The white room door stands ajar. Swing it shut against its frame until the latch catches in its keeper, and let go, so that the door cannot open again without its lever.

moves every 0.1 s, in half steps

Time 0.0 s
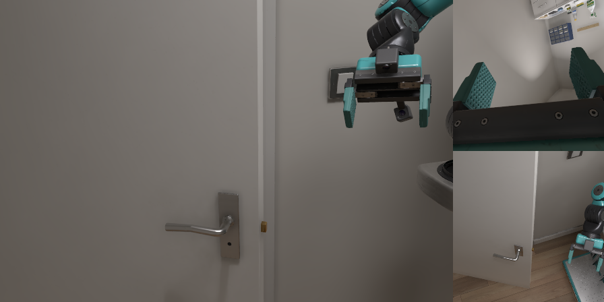C521 R557549415471550418592489461094e628483464

R500500500500500500495
R495506501506498501500
R485516505518494506492
R473528510531486511500
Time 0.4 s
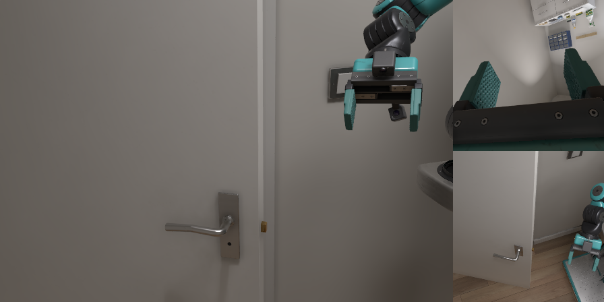C521 R555552416472556422593495464081e627483464

R463538515543482514489
R454548519551478516500
R448550521554476518488
R441550521558474520500
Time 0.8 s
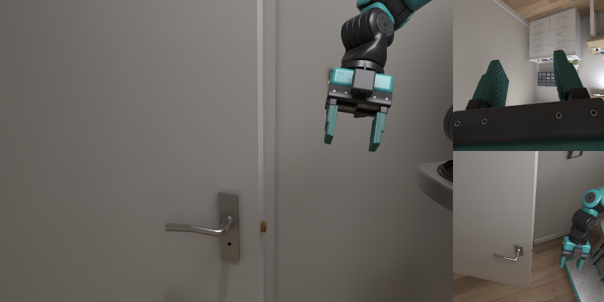C521 R545561420476578442597516482058e620483465

R438546522558474523494
R433544523555472525500
R430540521551470528500
R426538519550468529500
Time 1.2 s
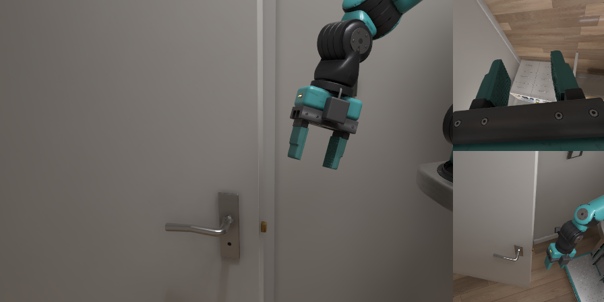C521 R531571424470590470593535513052e610484462

R426536519551468528500
R423538520552464526500
R426540519552464519500
R427542522551462512500
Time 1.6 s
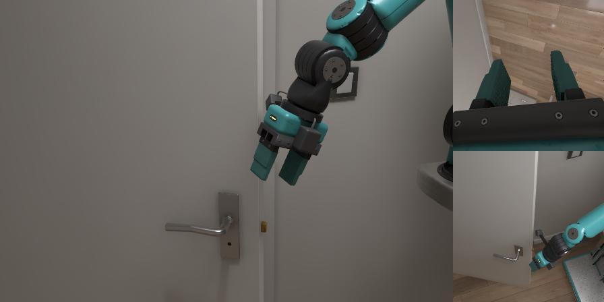C521 R515579428460592495579537550052e597487455

R428544523553460505500
R434546526552460498500
R438548526551462488500
R441552530549462480500
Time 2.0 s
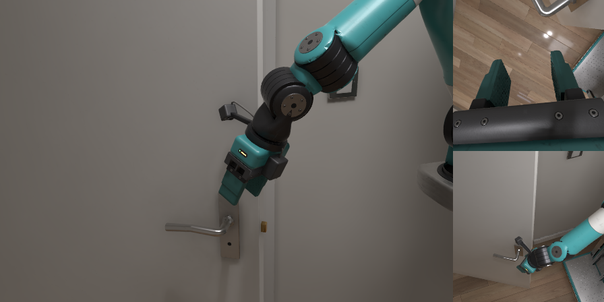C521 R502589434463591518561509579052e581495446

R446554533546462474500
R452550534541464471500
R457548533534468469500
R467540529526474471500
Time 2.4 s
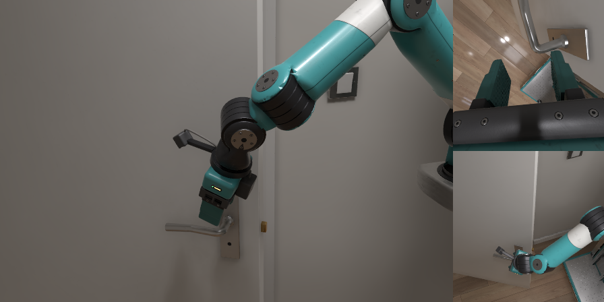C521 R492599441477591535538475589052e566509440

R474532524520478477500
R485518514513486487500
hold
hold
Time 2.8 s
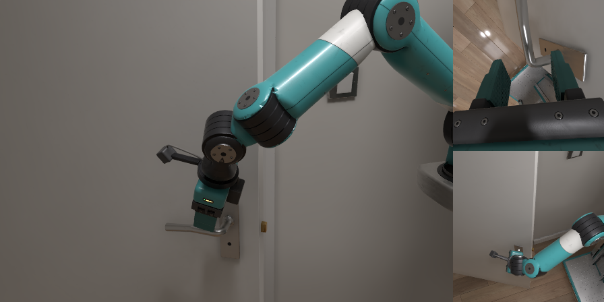C521 R489602443482590540528466590052e560516438

R500500500
hold
R498504503
R491522511
R481544521
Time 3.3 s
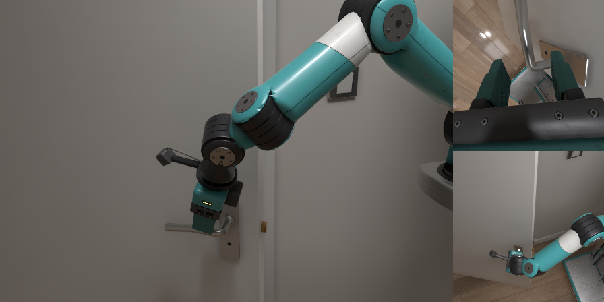C521 R488605445481590540528466590052e559516438

R473564530
R472568532
R478558526
R485538517
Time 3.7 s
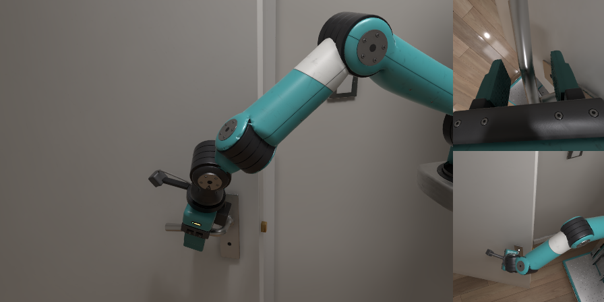C521 R483618451482590540528466590052e551525440

R492518509
hold
hold
R501500498500500500460
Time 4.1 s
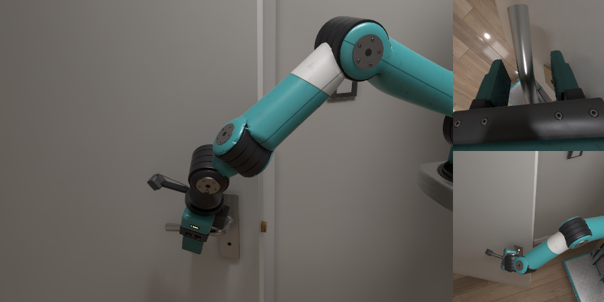C521 R482619452481590540528466590052e550527441

R501500498500500500460
R500500500500500500460
R500500500500500500471
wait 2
R501500503
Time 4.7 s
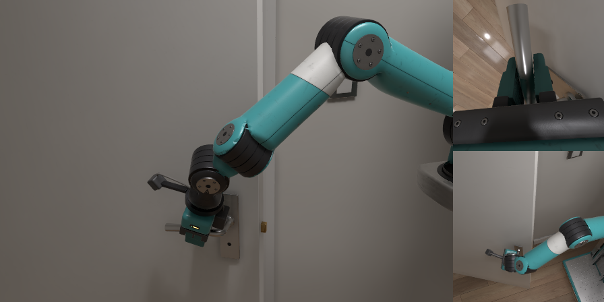C521 R482619452481590540528466590016e550527441

R505500512500498500500
R510500527500494500500
R517500550500490500500
R522500569501488498500
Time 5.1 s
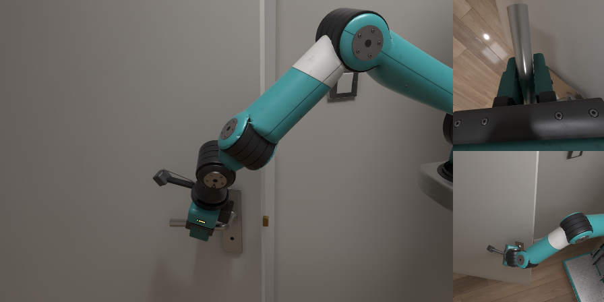C521 R485619458479590539524466591016e551524444

R525500587501484498500
R525500599500482500500
R524500605498482499500
R521500603499482497500
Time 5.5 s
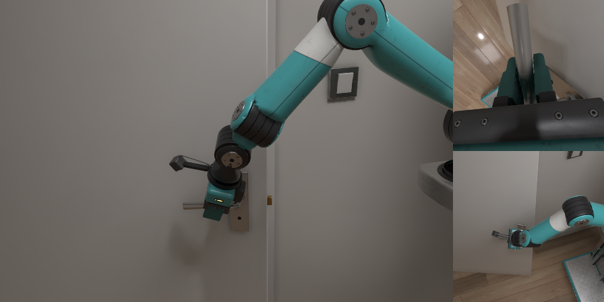C521 R490619479475590536512466593016e553517456

R516500602501482498500
R513500600500482500500
R510500601500482500500
R506500604501482498500
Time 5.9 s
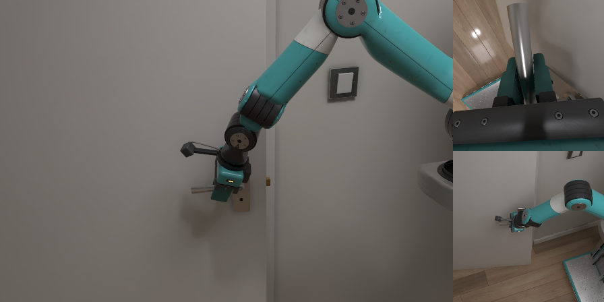C521 R493619500470590532500466594016e555514471

R504500604501482498500
R500500602500482500500
R496500593500484500500
R496500586500486500500
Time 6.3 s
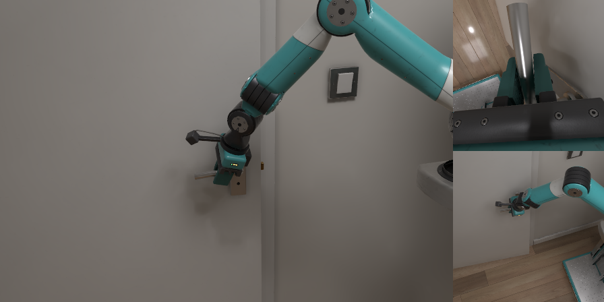C521 R493619521467590528488466593016e557515486

R494500569500488500500
R494500557500490500500
R494500545502492501500
R495500536502494501500
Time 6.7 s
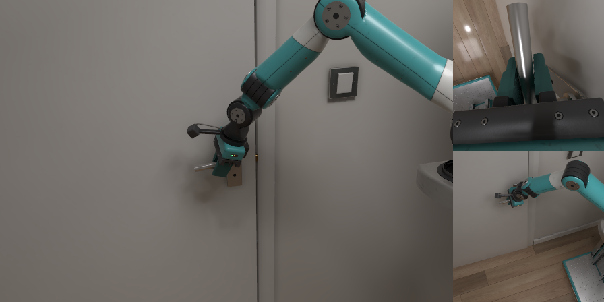C521 R492619533465590526482466592016e558518494

R495500527501494498500
R496500526501494498500
R494500529
R495500532503494499500
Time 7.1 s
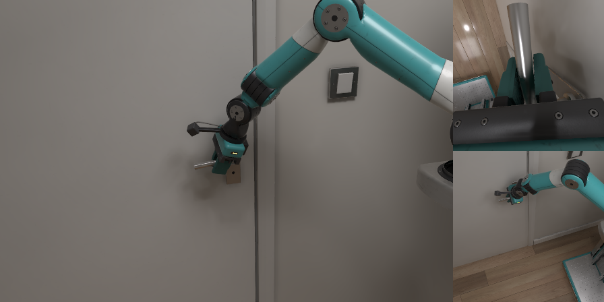C521 R491619536464590525479466592016e559520497

R496500526
hold
R498500508
hold
R499500506
R501500498500500500500
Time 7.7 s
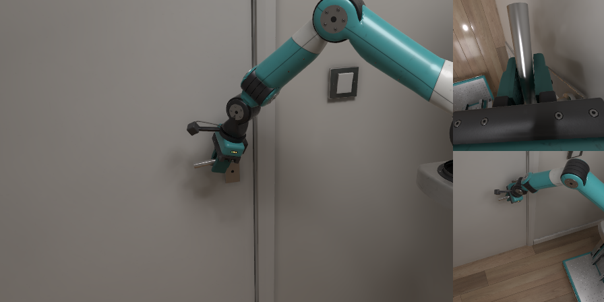C521 R491619538464590525478466592016e559520498

R502500492500502500500
hold
hold
hold
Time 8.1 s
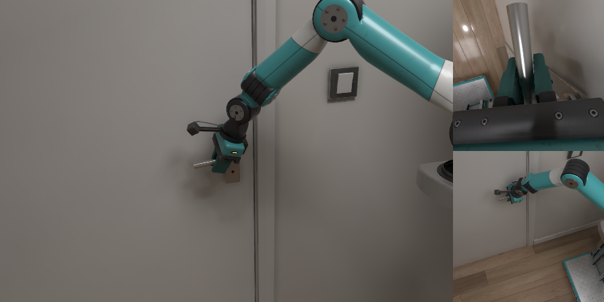C521 R491619537464590525479466592016e559520498

R502500497501500498532
hold
R500498496
hold
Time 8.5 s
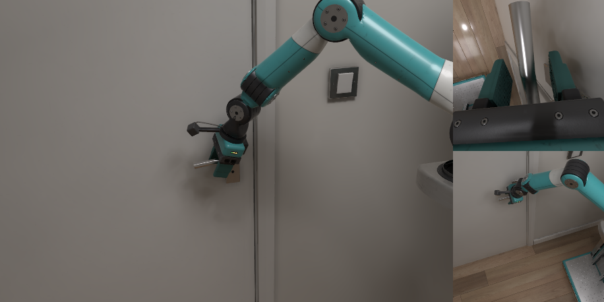C521 R491619537464590526479466592048e559520498

R502494497500500500505
R508478491
R517454482500500500508
R527428470
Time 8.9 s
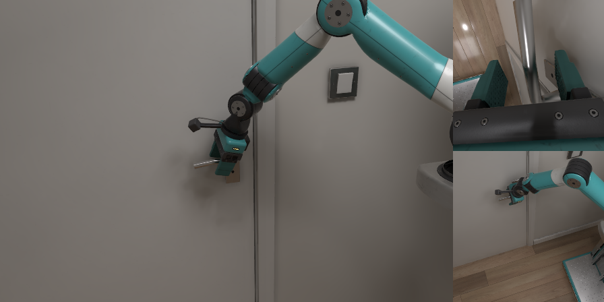C521 R493615535464590526479466591061e561516496

R536412459500500500526
R539408446
R538416439498502499512
R534430434
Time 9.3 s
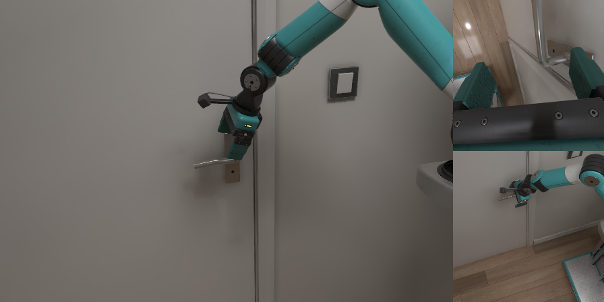C521 R501597524464590526479466592094e573501486

R527446442500500500500
R514472464
R504492489
hold
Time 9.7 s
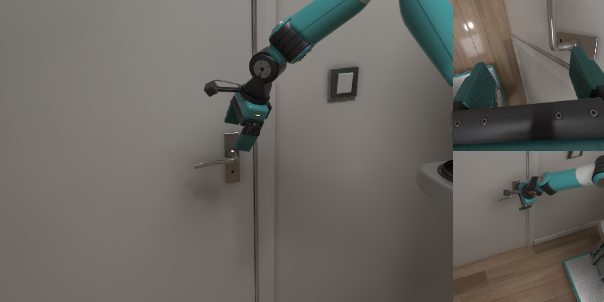C521 R504589517464590526479466592094e579496481

hold
hold
hold
hold
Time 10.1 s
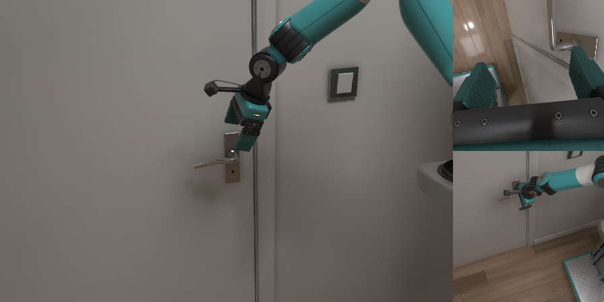C521 R504589517464590526479466592094e579496481

hold
hold
hold
hold
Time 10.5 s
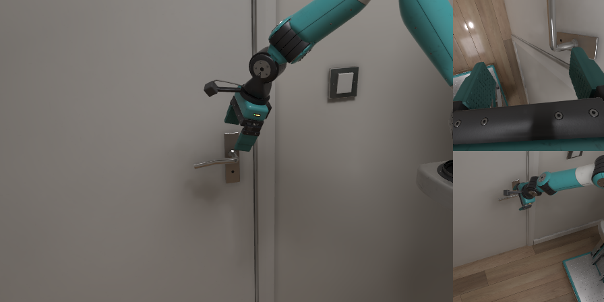C521 R504589517464590526479466592094e579496481

done
